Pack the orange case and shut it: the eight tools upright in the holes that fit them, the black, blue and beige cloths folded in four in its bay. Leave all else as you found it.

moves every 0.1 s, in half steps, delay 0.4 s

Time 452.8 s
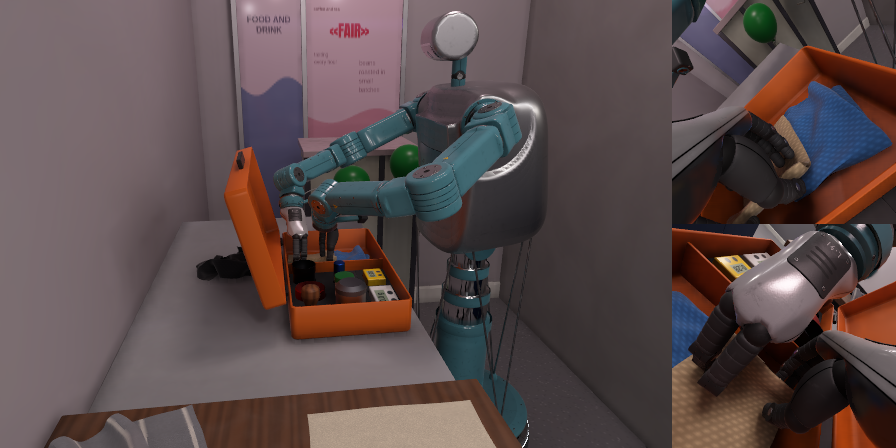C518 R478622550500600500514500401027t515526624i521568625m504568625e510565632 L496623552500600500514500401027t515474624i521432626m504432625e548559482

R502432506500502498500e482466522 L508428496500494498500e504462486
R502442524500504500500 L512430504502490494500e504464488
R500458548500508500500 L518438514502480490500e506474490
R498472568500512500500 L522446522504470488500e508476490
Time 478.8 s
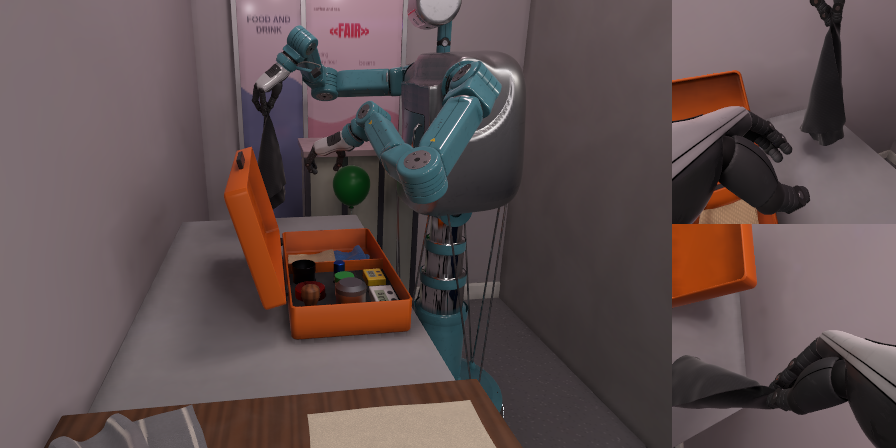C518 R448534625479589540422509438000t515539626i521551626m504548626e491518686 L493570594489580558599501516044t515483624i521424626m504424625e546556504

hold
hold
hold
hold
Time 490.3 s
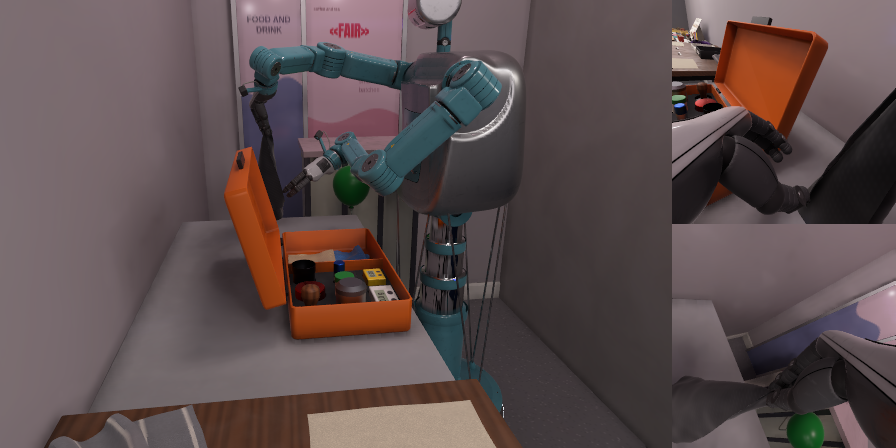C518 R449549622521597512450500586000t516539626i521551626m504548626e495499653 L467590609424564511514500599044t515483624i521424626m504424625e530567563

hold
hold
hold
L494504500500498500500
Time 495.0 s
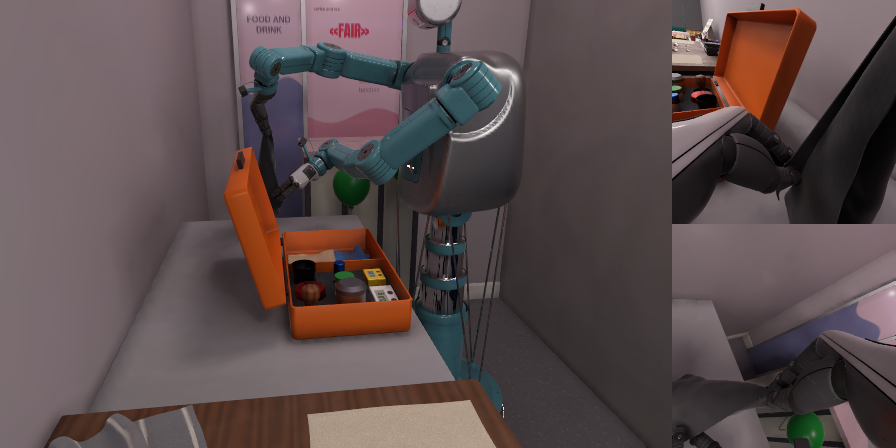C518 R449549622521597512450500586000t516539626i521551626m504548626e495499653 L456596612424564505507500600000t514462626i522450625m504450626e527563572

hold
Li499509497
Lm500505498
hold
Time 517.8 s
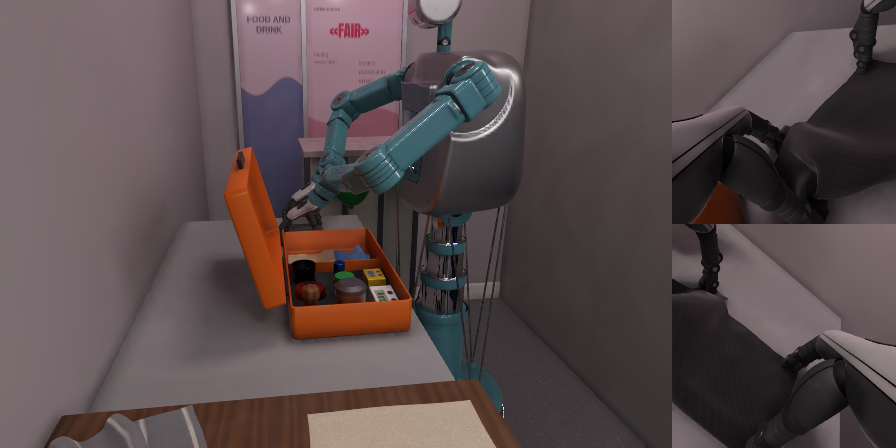C518 R473629650501599490401500485092t515492624i521597627m504602625e510540718 L475628606504599510600496495095t515508624i521398625m504398625e526559535

Ri500505498 L508502492
Ri500506498 L508502490m500501501
R502504498i500507498m500500501 L506504490
Ri500507497 L506504490
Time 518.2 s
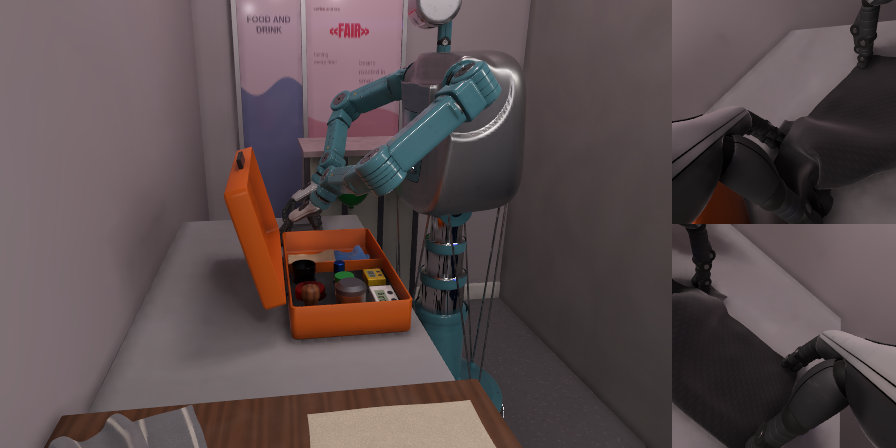C518 R473629650501599490401500485092t515492624i521597627m505602625e510540718 L476629604504599510600497495095t515508624i521398625m504398625e527559533

L508504490
R500504500i500501500 L508504490m500502501
L506504490
L506504488m499503501
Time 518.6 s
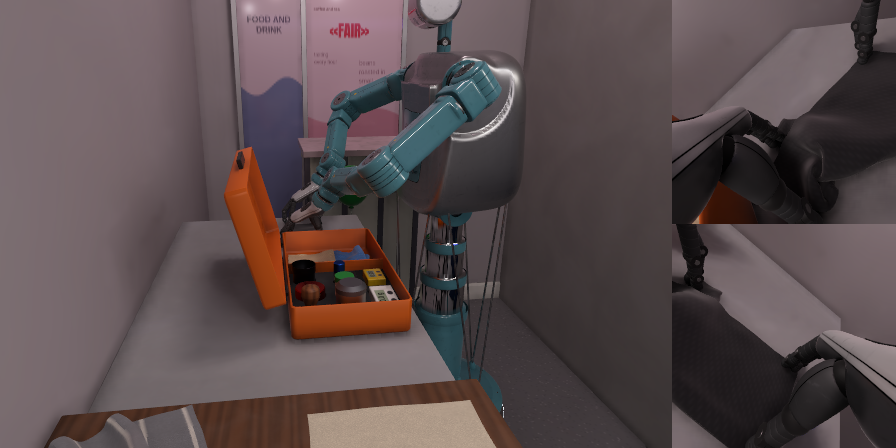C518 R473629650501599490401500485093t515492624i521599626m505602625e510540718 L478629602503599510600497495095t515508624i521398625m504397625e528560530

Rm499500500 L508504490
L508504490m499503500
L508504490
L508504490
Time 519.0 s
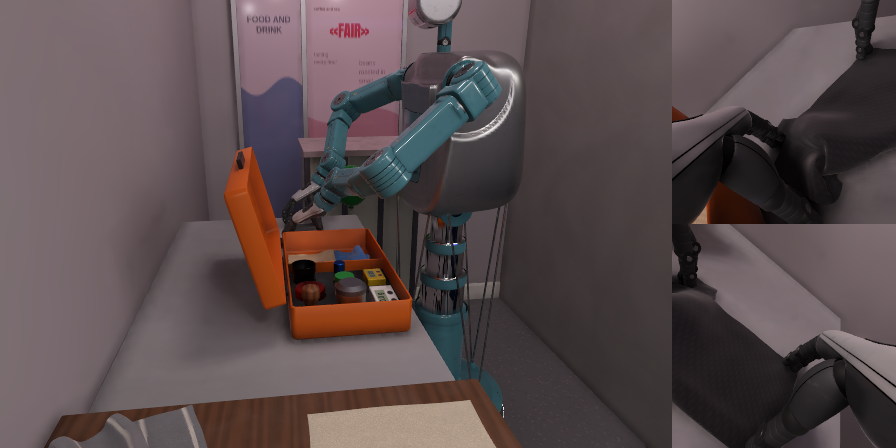C518 R473629650501599490401499485095t515492624i521602626m504602625e510540718 L479629600503599510600497495095t515508624i521398625m505397625e529560528

Rm500499501 L506504494
hold
hold
Lm499501500
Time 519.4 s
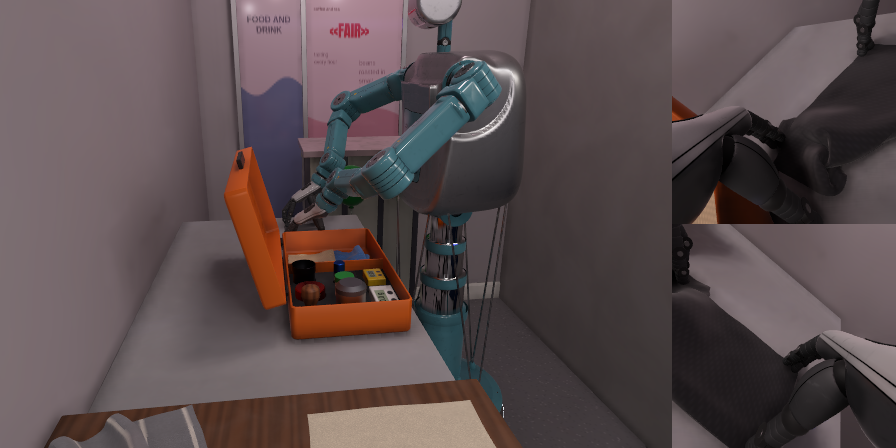C518 R473629650501599490401500485095t515492624i521602625m504602625e510540718 L480629598503599510600497495094t515508624i521398625m504399625e530560526

hold
L500496498
L500486500m499500501
R500504500500502498500 L496476502500500498500
L494472504m501499500
R502504502500500498500 L490472506500500504500
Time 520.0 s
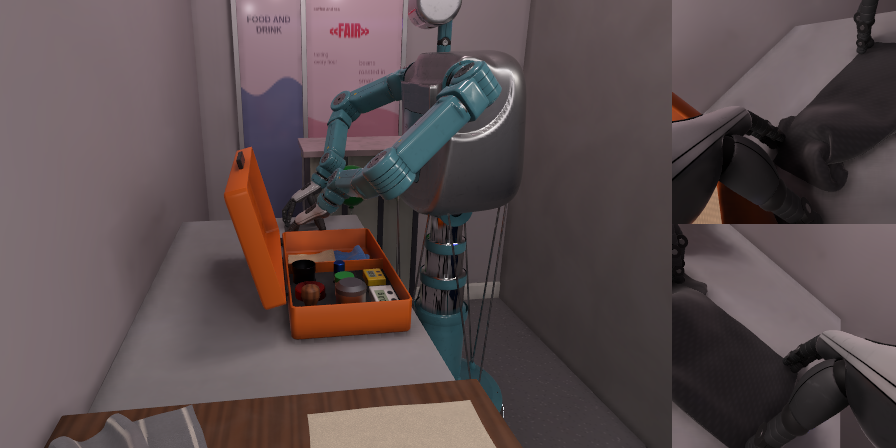C518 R473629650501599490401499485095t515492624i521602625m504602625e510540718 L481629597503599510600497495094t515508624i521398625m504399625e531560525

L488474510500500512500
L486480514500500516500
L484484514500500516500
R500504500 L486486514500500514500
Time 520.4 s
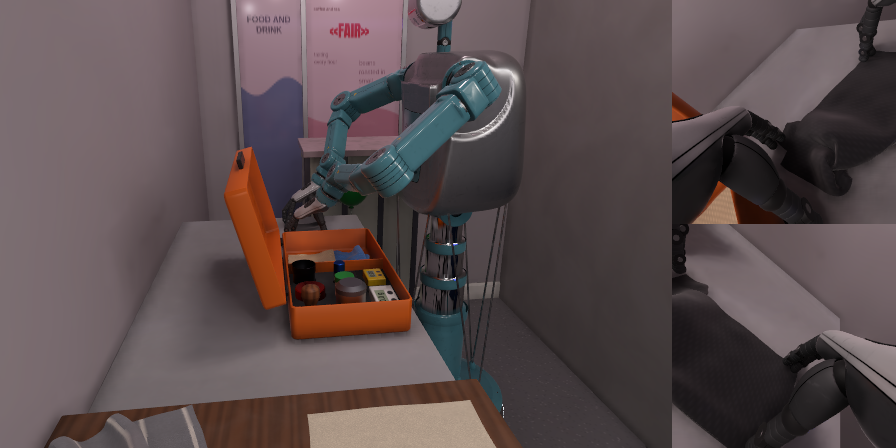C518 R473629650501599490401499486095t515492624i521602625m504601626e510540718 L481624597504599510600497495094t515508624i521398625m504399626e530558525

L488488512502500512500
L490490510502500510500
L492494506500500508500e496498504
Rm500500499
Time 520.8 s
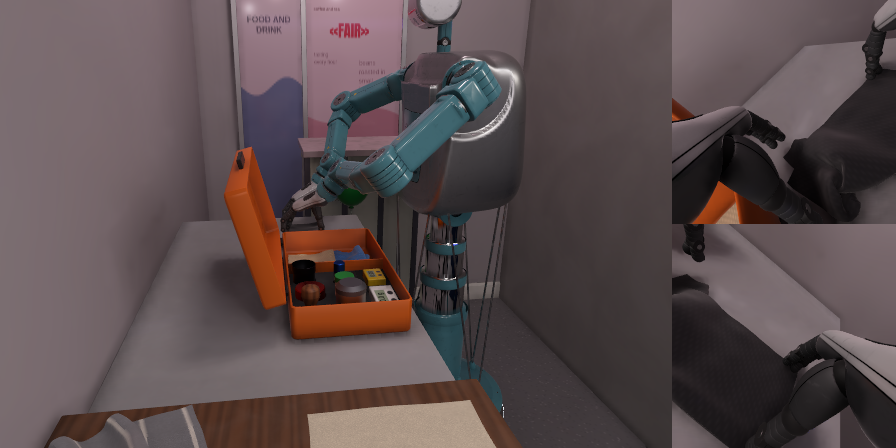C518 R473629650501599490401499485095t515492624i521602625m504602626e510540718 L477620600493599510600507495095t515508624i521398625m504399625e530558526

L498500500
hold
hold
Rm500500501 L500500500500496498500
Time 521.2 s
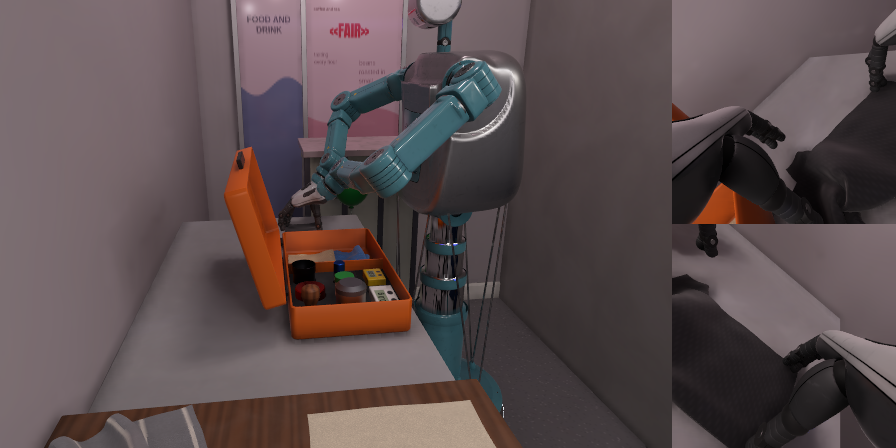C518 R473629650501599490401499486095t515492624i521602625m504602626e510540718 L475618602486598511599514495095t515508624i521398625m504399625e529559527

L500502500498490494500
Rm500499501 L502506498498486492500
L502506498500484492500
Rm500499501 L502506498500482492500
L502506498498480490500
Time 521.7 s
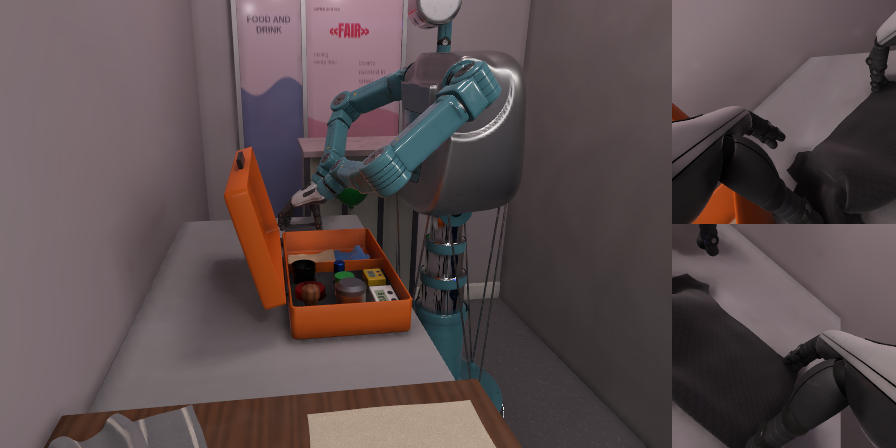C518 R473629650501599490401500486095t515492624i521602625m504602624e510540718 L475618602487599511599514496095t515508624i521398625m504399625e529559527

L504506498498482490500
L502506498498482492500
L502508498498484494500
L502512498498486494500
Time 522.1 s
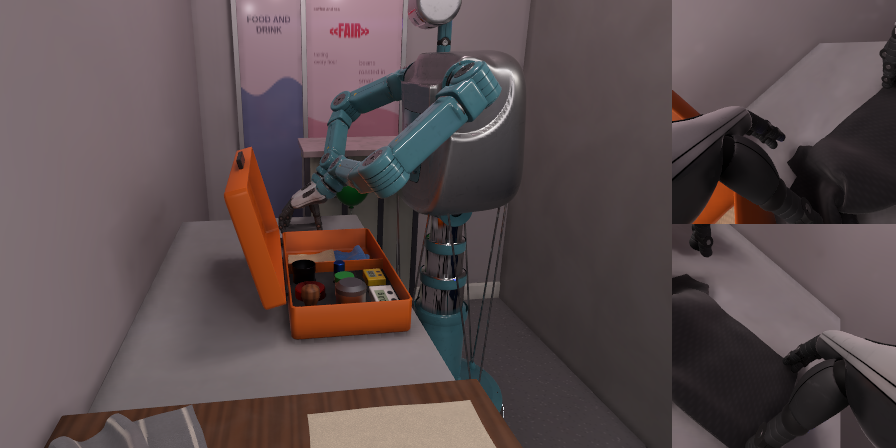C518 R473629650501599490401499486095t515492624i521602625m504602625e510540718 L476619601491599509599508508095t515508624i521398625m504399625e529560530

L500518498500492496500
L500522500e500502506
L500520500
L500518500
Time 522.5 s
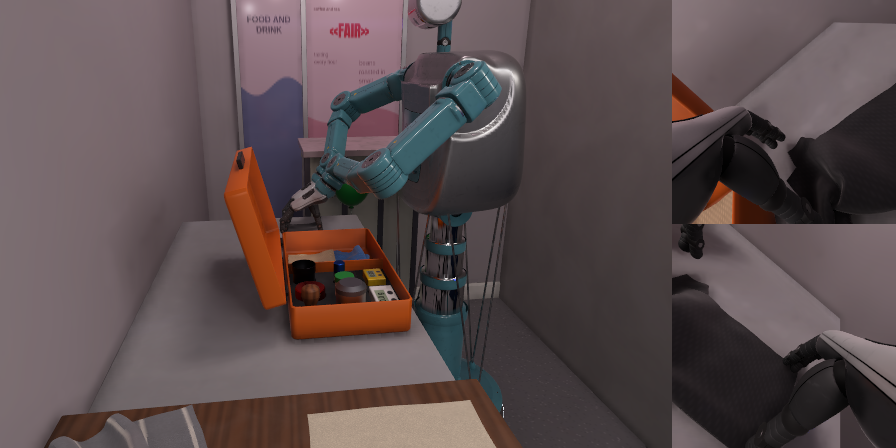C518 R473629650501599490401499486095t515492624i521602625m504602625e510540718 L476620601497600507598502521095t515508624i521398625m504399625e528562535

L500516500
L500510500
hold
hold
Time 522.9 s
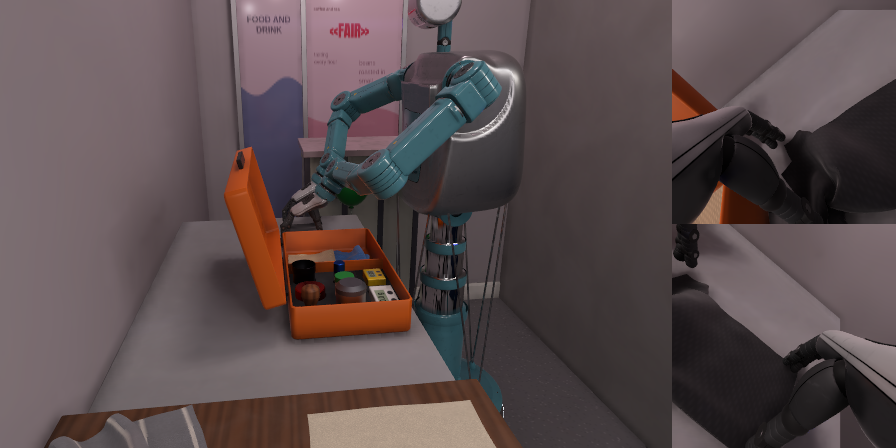C518 R473629650501599490401499486095t515492624i521602625m504602625e510540718 L476624600498600507597500524095t515508624i521398625m504399625e528562536

L498502500
hold
hold
L500500500
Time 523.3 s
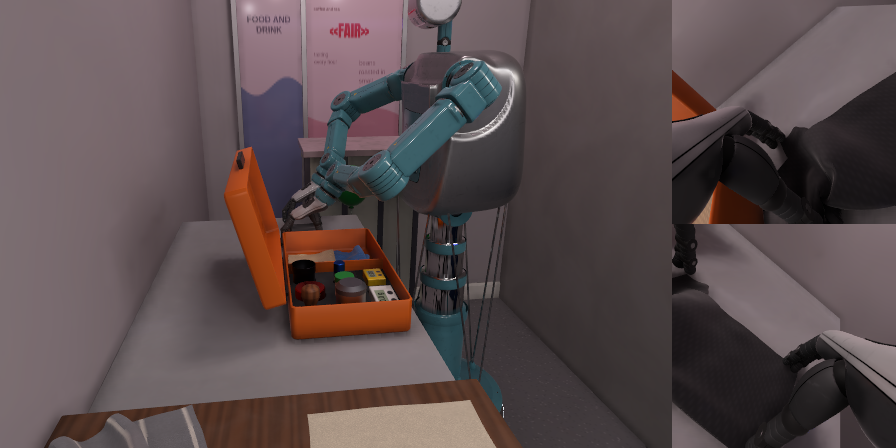C518 R473629650501599490401499486095t515492624i521602625m504602625e510540718 L477627601498600507597500524095t515508624i521398625m504399625e529563537

L500502500
R500506500 L500504500
L500506500
L500506500
Rm500501500 L500506500
R502506502
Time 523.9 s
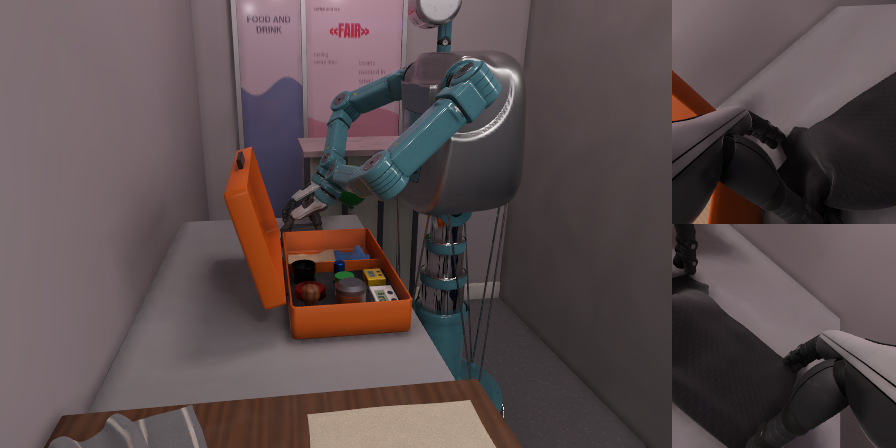C518 R473629650501599490401499486095t515492624i521602625m504602625e510540718 L477627601498600507597500524095t515508624i521398625m504399625e529564537

L500502502
L498504502
R500506500 L498506500
L500506500
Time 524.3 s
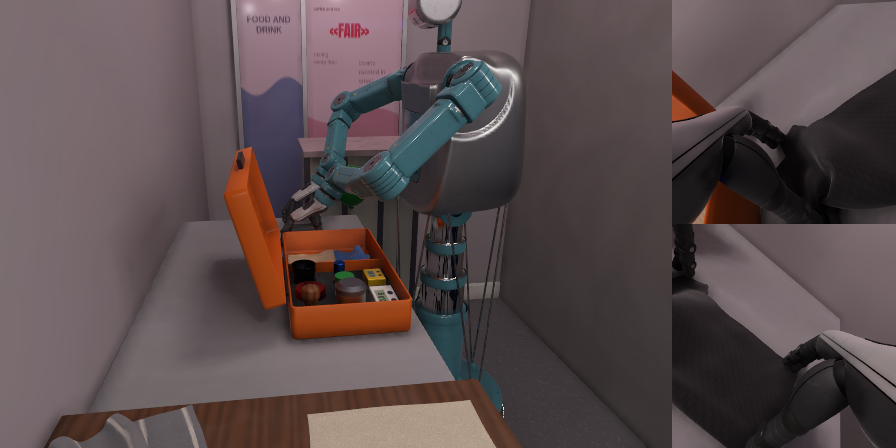C518 R473629650500599490401499486095t515492624i521602625m504601625e510541718 L477628600498600506597500524095t515508624i521398625m504399625e529564537

L500504500
L500504500
hold
L498502500
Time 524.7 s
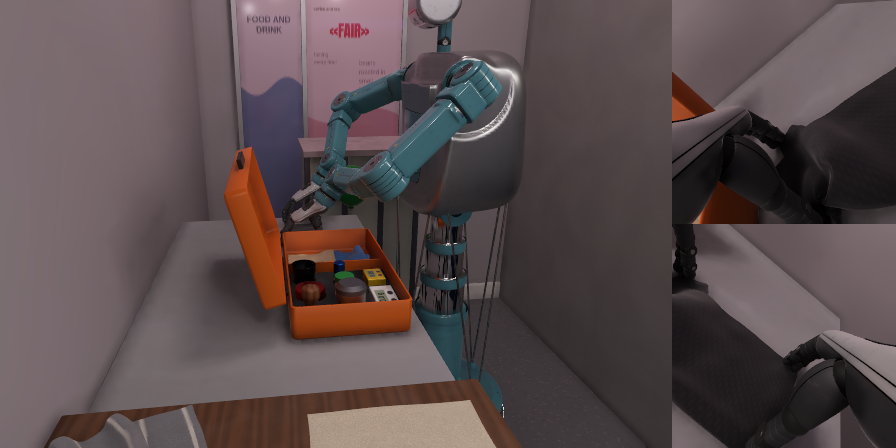C518 R473629650500599490401499486095t515492624i521602625m504602625e510541718 L476629601498600507597500524095t515508624i521398625m504399625e530564537

L498502500
hold
Lm500499500
hold
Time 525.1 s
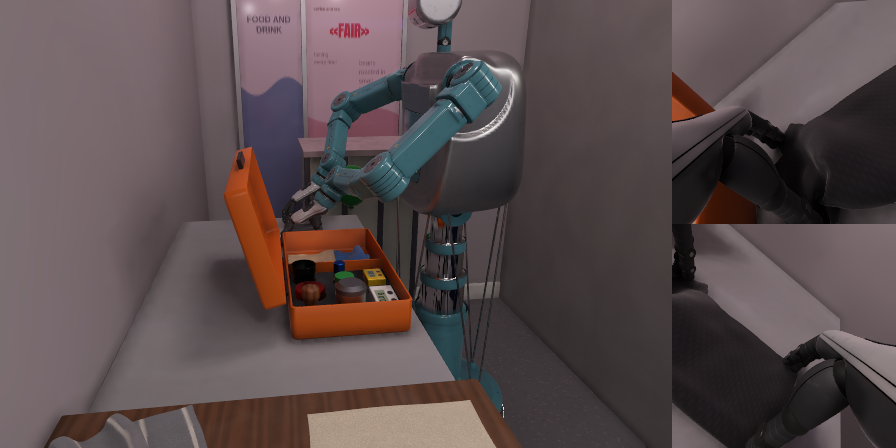C518 R473629650500599490401499486095t515492624i521602625m504602625e510541718 L477629601498600507597500524094t515508624i521398625m504399625e530565537

hold
L500502500
L500504500
hold
R502508500 L498506500m499499500
Rm500500501
R500506500 L500504500
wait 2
L500506500m500499500
hold
L502506496
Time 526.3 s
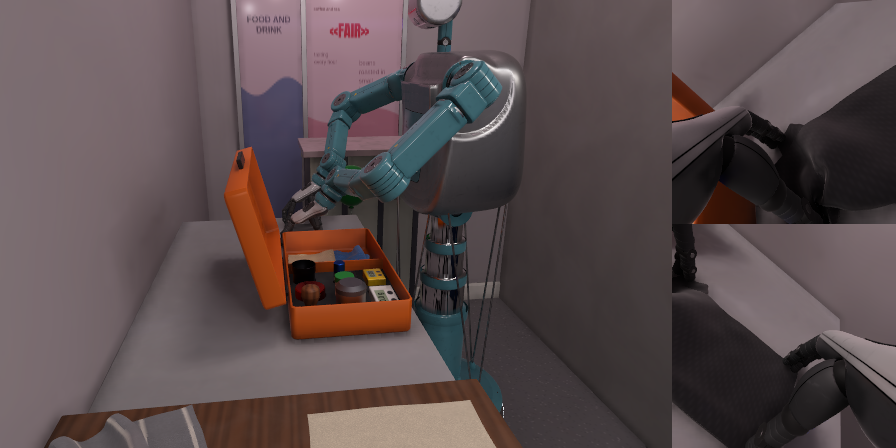C518 R473629650500599490401499486095t515492624i521602625m504602625e510541718 L477630601498600506597501524095t515508624i521398625m504398625e530565538

L504504494m501499501
R502506502 L504506492
Rm500501501 L504506492
L506506490
L506506490m499502500
L506506490
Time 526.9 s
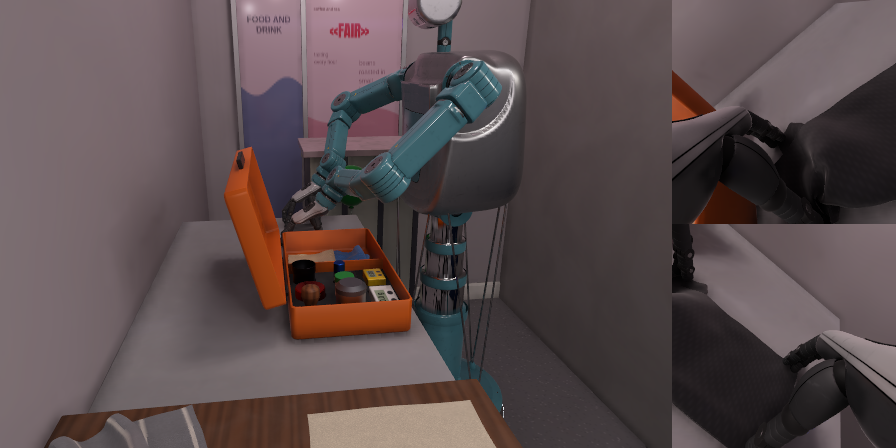C518 R473629650500599490401499486095t515492624i521602625m504602625e510541718 L477630600498600507597501524096t515508624i521398625m505397625e530565537

L506508490m498503500
L506506492t499500500
Rm499500500 L506506492m498503501
L506506490
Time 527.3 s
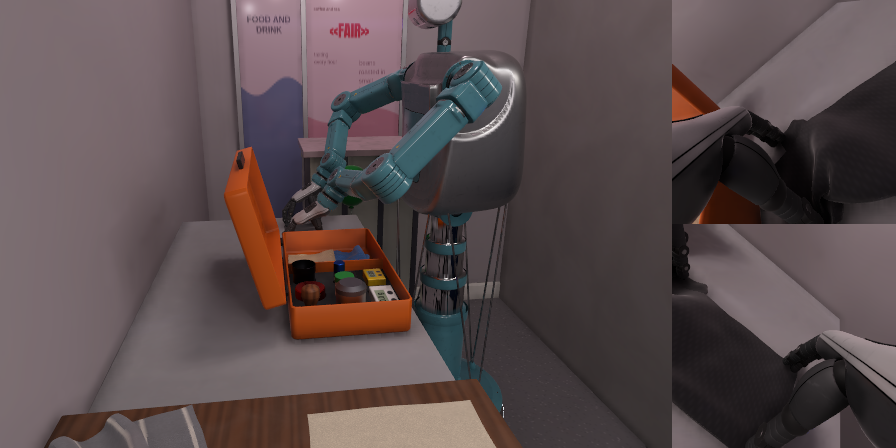C518 R473629650500599490401499486095t515492624i521602625m504602626e510541718 L478630599497600507597501524096t516508624i521398625m505396625e531565536

L508508490
L508508492
L508506492m499503500
L508506490
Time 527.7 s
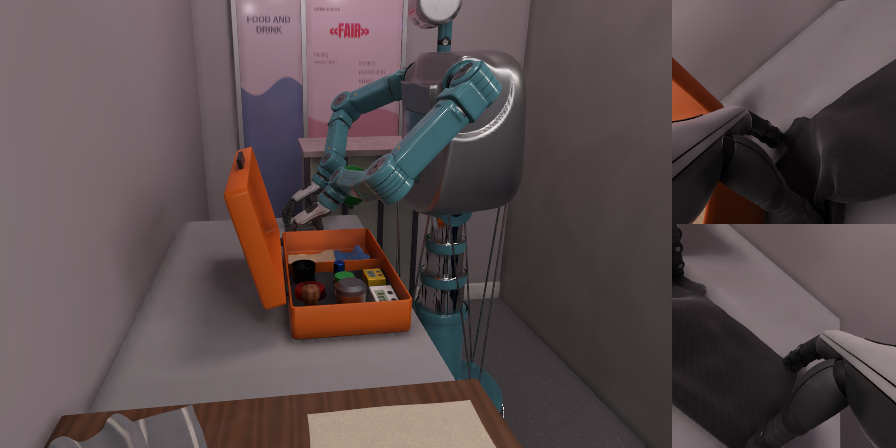C518 R473629650500599490401499486095t515492624i521602625m504602626e510541718 L479630598497600507597501524096t515509624i521398625m504397625e532565534

L506508490
L506508492
L506508492t499499500m500502501
hold
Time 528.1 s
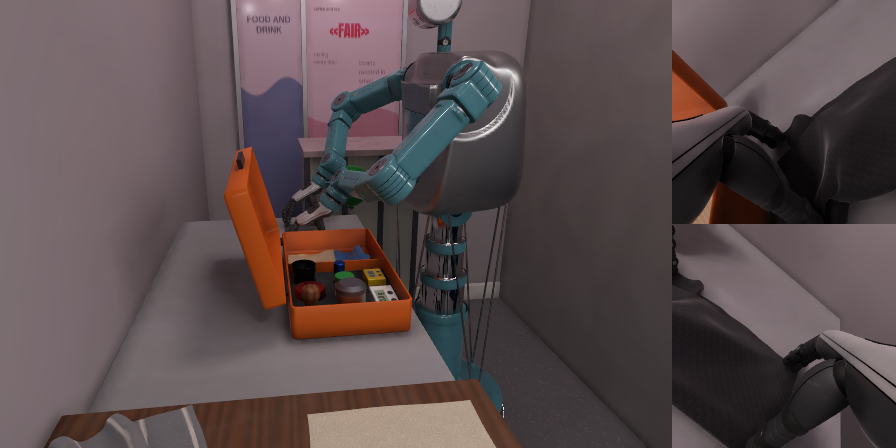C518 R473629650500599490401499485095t515492624i521602625m504602625e510541718 L480630596497600506597501524095t515508624i521398625m504398625e532565533

Rm500499500 L504506496
hold
Lt498500500
hold
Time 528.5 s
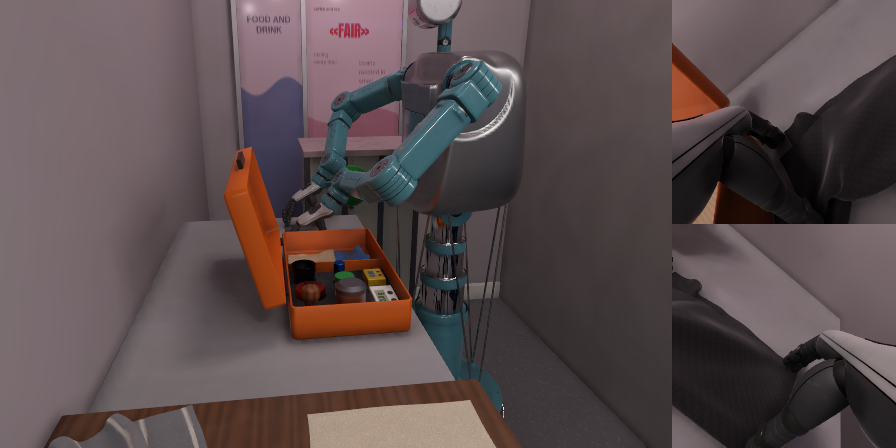C518 R473629650500599490401499485095t515492624i521602625m504602625e510541718 L481630595497600507597501524095t516508624i521398625m504398625e533565531

L502500498
L502492498
L504484500500500496500
L506478502498502494500t501500500m500499500
Rm500499501 L512480504498506488500m500498499
L518486506498510484500
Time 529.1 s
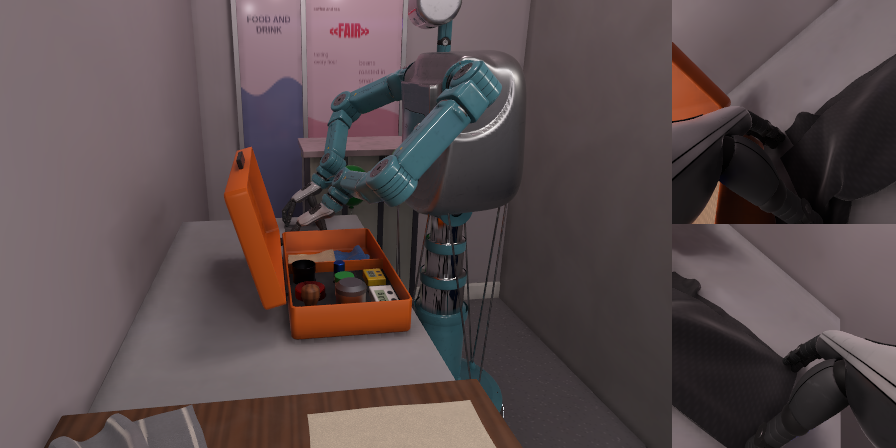C518 R473629650500599490401499485095t515492624i521602625m504602625e510541718 L482629595498600506597501524094t515508624i521398625m504399626e533565531

L522488506496510482500
L522490506496510482500
L518498506498508486500
L514506506498504492500
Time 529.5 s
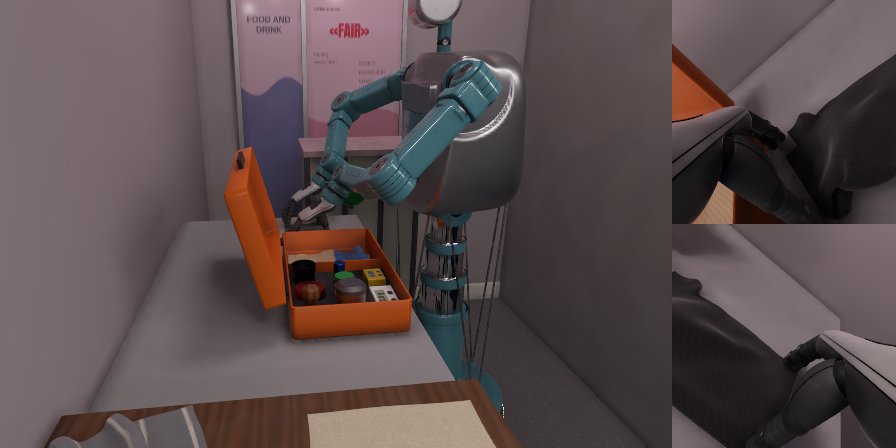C518 R473629650500599490401499486095t515492624i521602625m504602625e510541718 L484626595502600506597496522094t514508624i521398625m504399626e532564530

L512514504500502496500
L510518502
L506518500
Rm499499501 L504514500
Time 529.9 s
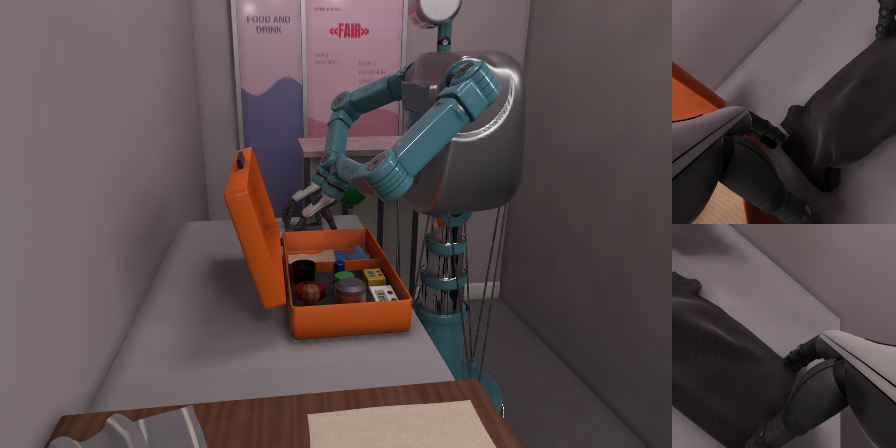C518 R473629650500599490401499486095t515492624i521602625m504602625e510541718 L489624596515599503598485516095t515508624i521398625m504398625e531562530

Le496498502
hold
Lm501500501
L500504500500500498500
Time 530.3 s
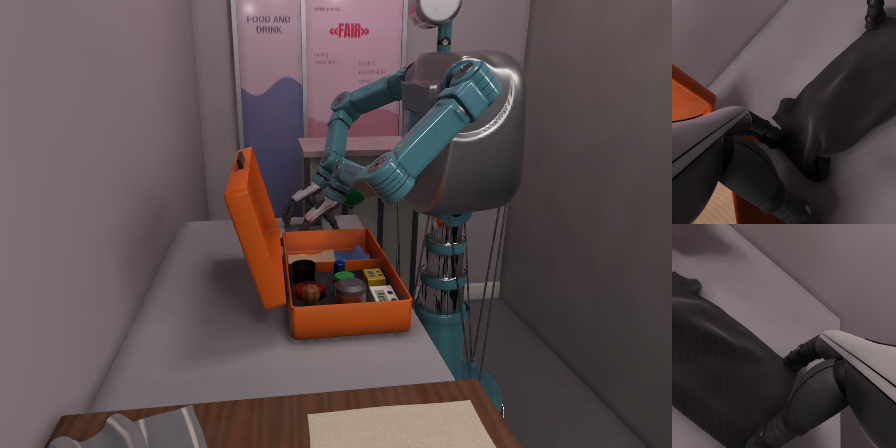C518 R473629650500599490401499486095t515492624i521602625m504602625e510541718 L491627597516599503598483515095t515508624i521398625m504398625e532564531

hold
hold
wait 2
L500502500
hold
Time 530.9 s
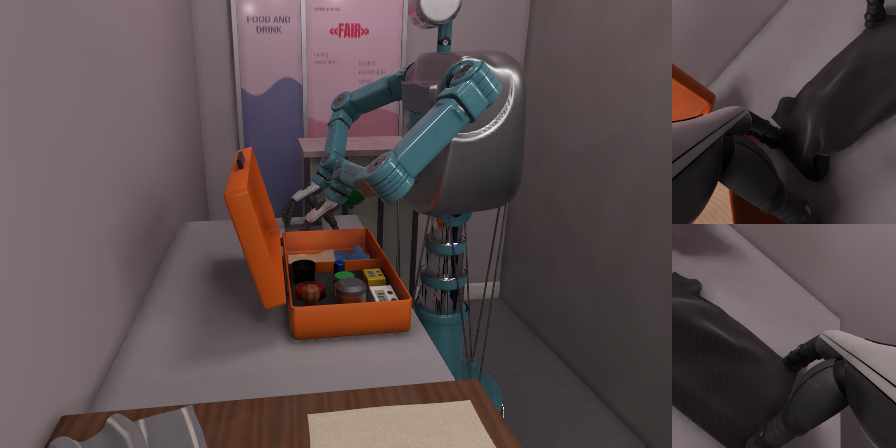C518 R473629650500599490401499485095t515492624i521602625m504602625e510541718 L491627597516599502598484515095t515508624i521398625m504398625e531563531

L500504500
hold
Rm500499500
hold
hold
Lm501499500
hold
Rm500499501 L500502500
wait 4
L500504500
hold
hold
L496504500m499500500
L494504500
L490504500
L490504498
L490504498m500498500
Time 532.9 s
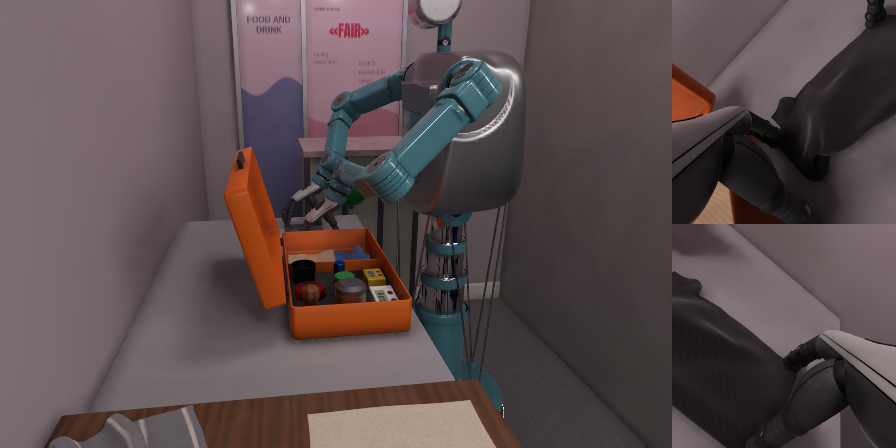C518 R473629650500599490401499486095t515492624i521602625m504602625e510541718 L491627597516599502598484515095t515508624i521398625m505398625e531563531

L490504498
L490504500m500497501
L490504500
Rm499499501 L490504498
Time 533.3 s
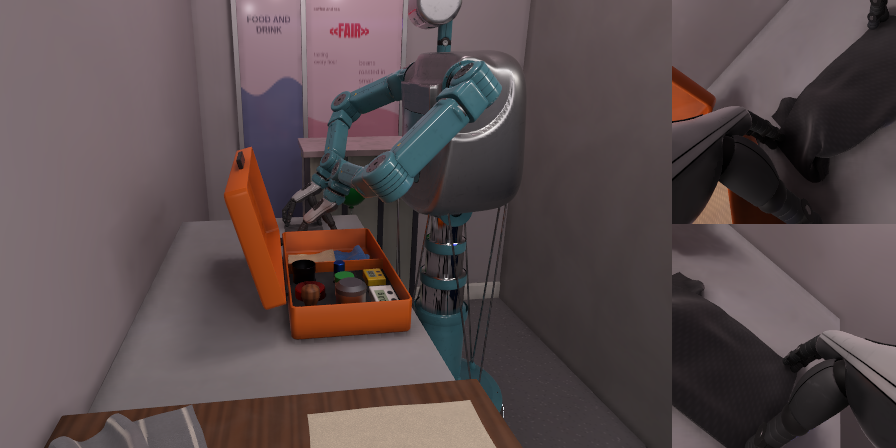C518 R473629650500599490401499486095t515492624i521602625m504602625e510541718 L489627597516599502598484515094t515508624i521398625m504399625e531563531

L490506498
L490506498
L490504498m501497500
L490504498
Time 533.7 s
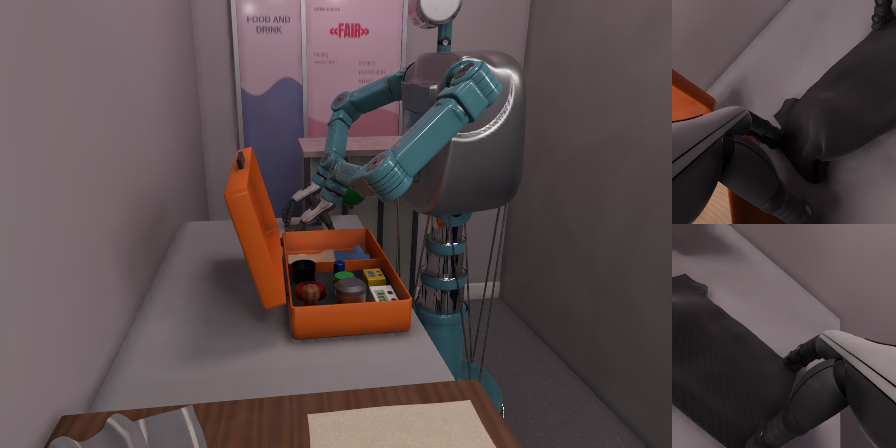C518 R473629650500599490401499486095t515492624i521602625m504602625e510541718 L487627597516599502598484515094t515508624i521398625m504399626e530563531

Rm500499500 L488506498m501496499
L488506498
R500506502 L490504498m500497500
hold
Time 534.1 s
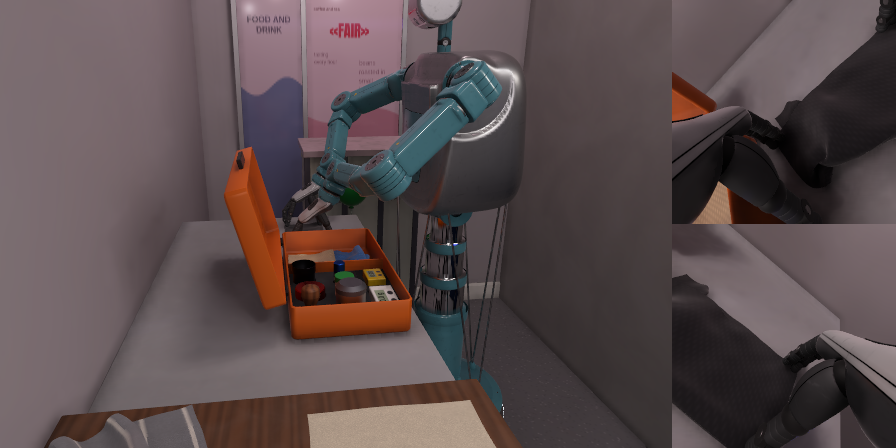C518 R473629650500599490401499485095t515492624i521602625m504602626e510541718 L485627596516599502598484515094t515508624i521398625m504399626e530562532

Lm499498500
hold
Lm499499500
R500502500t500503500i500498500m500496500 Lt500497500i500502500m500502500
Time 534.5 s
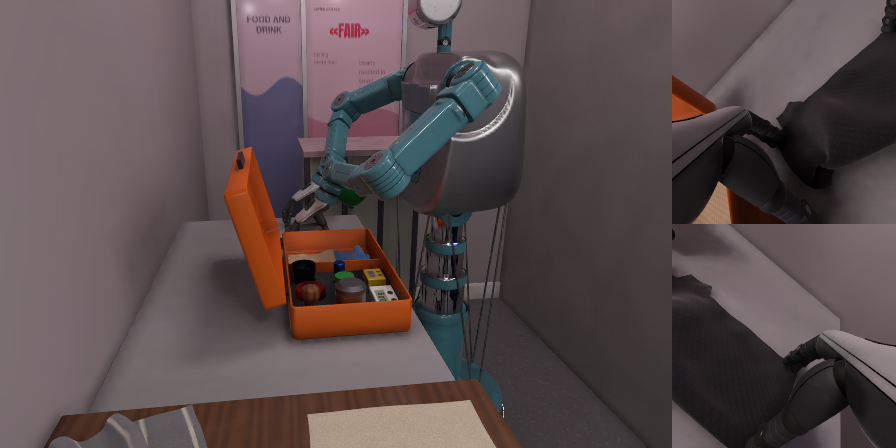C518 R473629650500599490401499485095t515492624i521602625m504602625e510541718 L483627596516599502598484515095t515508624i521398625m505397625e529562532

R500494500t500508500i500492500m500491500 L500494500t500491500i500508500m500509500
R500482500t500512500i500488500m500488500 L500482500t500488500i500511500m500513500
R498472500500494500500t500511500i500489500m500488500 L500472502500506500500t500489500i500510500m500513501
R498468498502486500500t500505500i500491500m500495500 L502470504500514502500t500499500i500501500m500502500
R496472498504478500500t500505500i500496500m500495500 L502474506500522502500t500495500i500503500m500502500
R492476498504472502500t500501500i500501500m500499500 L502478506500528504500t500497500i500501500m500502500
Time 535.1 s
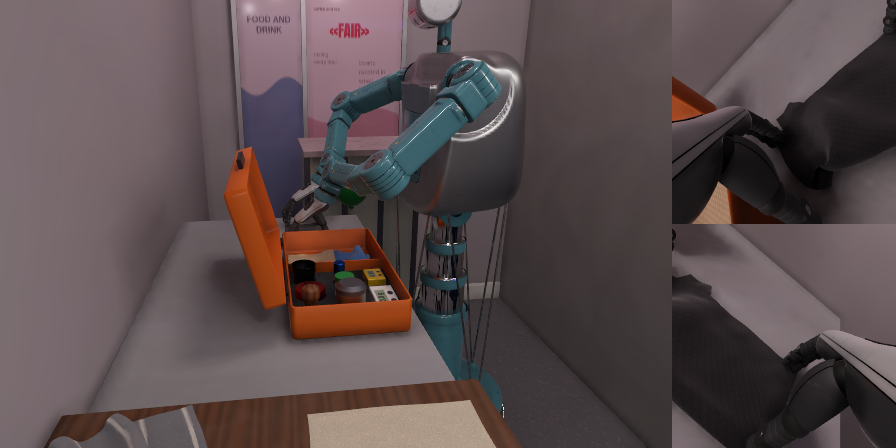C518 R473629650501599490401500486088t515495625i521599626m504599625e510540718 L483627596516599502598484515089t515504625i521402626m504399625e529562532

R492478498504470502500t500505500i500499500m500498500 L504482508502530504500i500503500m500505500
R494480498504470502500t500501500m500498500e492466504 L504482508502532504500t500498500i500503500m500505500
R494480498504470502500t500502500i500499500m500499500 L504484510500532504500i500503500
R492480498504470500500t500506500i500497500m500497500 L504484510500530504500t500501500i500499500m499500500e492480484
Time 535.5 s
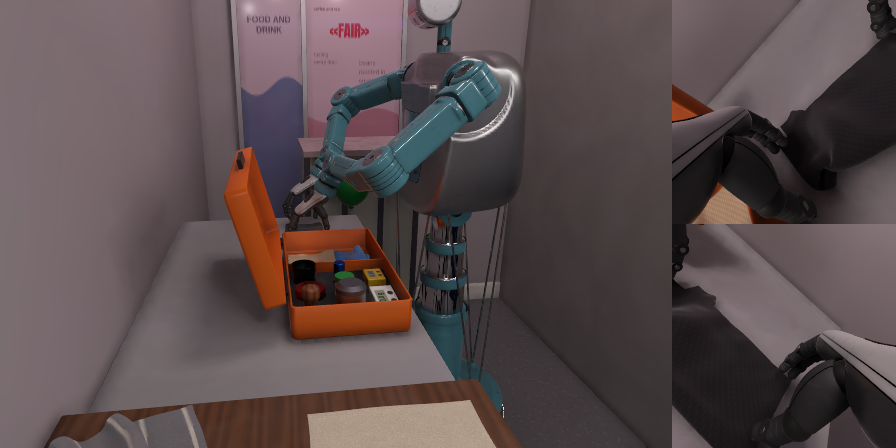C518 R473623650502600492403500476067t515505625i521586626m504588625e510536721 L483621597515599501599485506072t515496625i521409626m504409625e528559530

R494480498504470500500t500501500i501500500m500499500 L504484508502528504500t500496500i500501500m500501500e494480484
R494482498504472502500t500499500i500499500 L504486508502526504500t500499500e496482486
R496486498504478502500m500501500 L502488506502524504500t500498500i500501500e498486490
R496488498504482500500e496484498 L502490506500520502500t500501500i500501500
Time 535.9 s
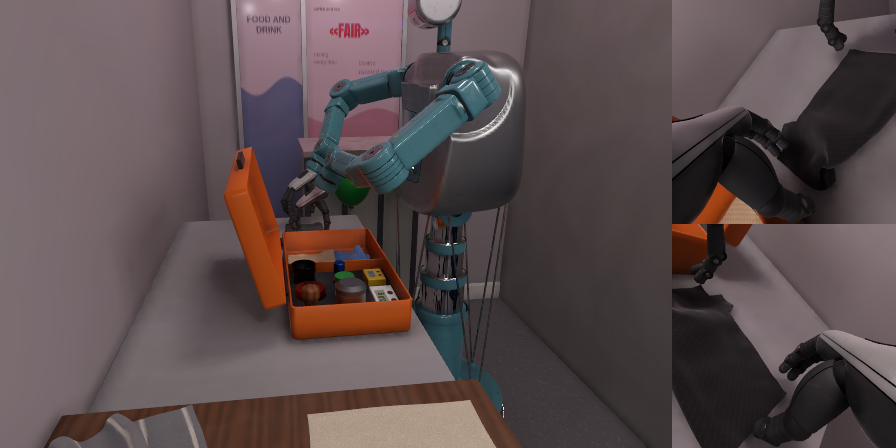C518 R471618650501600495411499455063t515508625i521586626m504586625e509529722 L484617599512599498598488482064t515492625i521413626m504414625e527556526

R496490498502484500500e498490500 L502490504500516502500
R496492500502488500500e500492502 L502494504500512502500
R498496500e500496500
R500498498500498500500e500498500 L500498500
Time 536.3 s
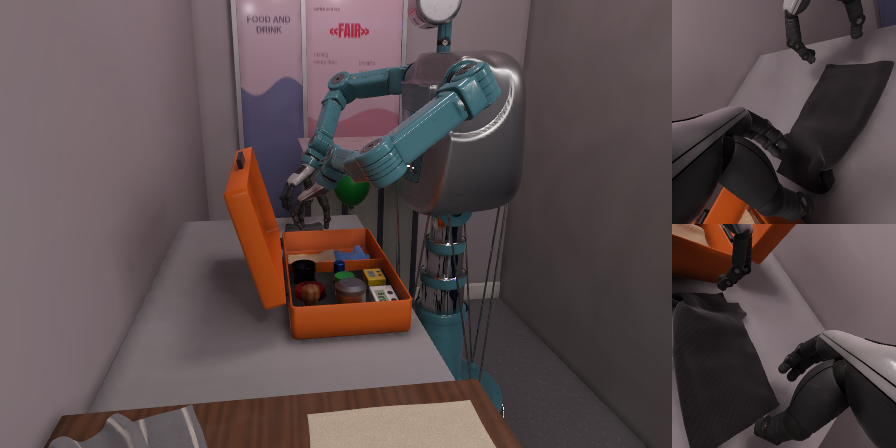C518 R470614650501600498421500438061t515509625i521585626m504585625e507523721 L485614600508600497593491463061t515491625i521414626m504415625e526552523

hold
R500500500
hold
Re508516508
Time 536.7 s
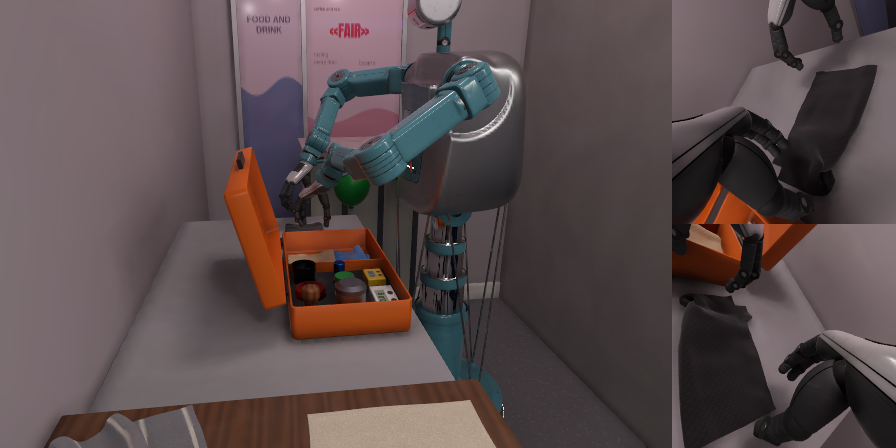C518 R469613649501600500427501432061t515508625i521585626m504585625e507521721 L485613601507600496589493455062t515491625i521414626m504415625e526551523

Re518532516
Re522538518
Re524540516
Re524542514
Re524540512
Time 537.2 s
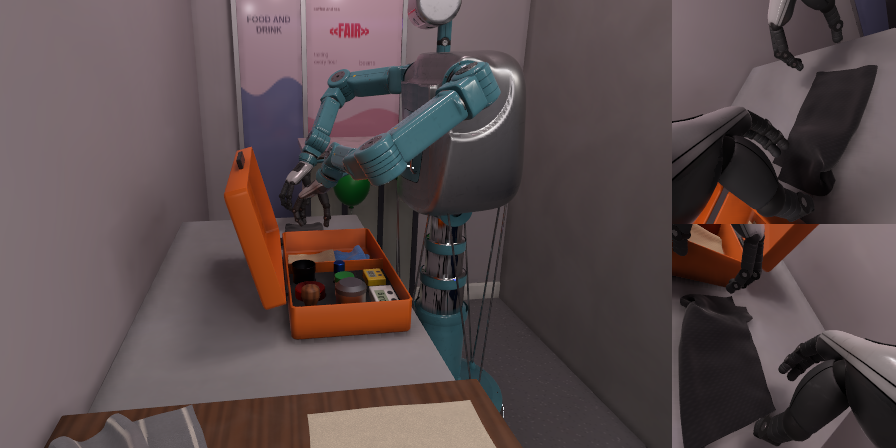C518 R469612649501600500427501431061t515508625i521585626m504585625e507522722 L485613601507600496589492456062t515491625i521414626m504415625e526551522

Re524540510
Re524540508
Re524542504
Re526542504
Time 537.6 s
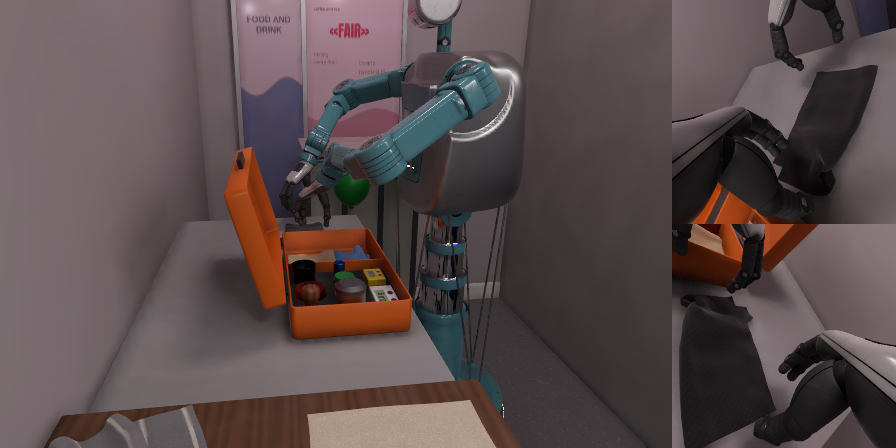C518 R469613649501600500427501431061t515508625i521585626m504585625e512531725 L485613601507600496589492456062t515491625i521414626m504415625e526551522

Re526542502
Re526542498
Re526542496
Re528544494
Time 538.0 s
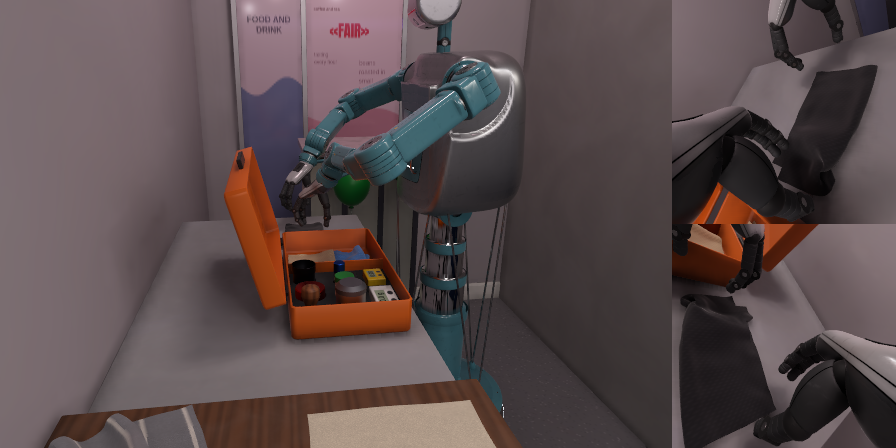C518 R469613649501600500427501431061t515508625i521585626m504585625e517539727 L485613601507600496589492456062t515491625i521414626m504415625e526551522

Re526544490
R500502496500494500500 L496502500500500498500
R498504492500486500500 L490504498500498496500
R496504488500478500500 L484506498498496496500
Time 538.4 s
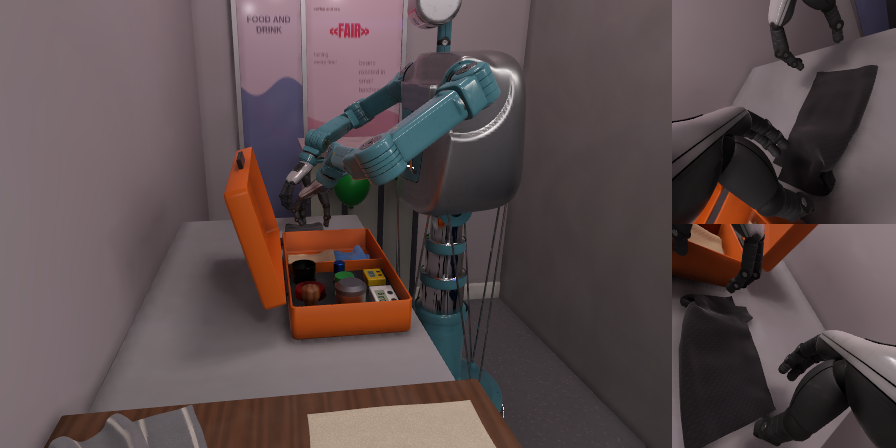C518 R469613649501600500427501431062t515508625i521585626m504585625e523548727 L485613601507600496589493456062t515491625i521414626m504415625e526551522

R496506486500474500500 L482508498498494496500
R496506484500472500500 L482508496498494496500
R496506484498470500500 L482508496498494496500
R496506484498468500500 L480508496498494496500
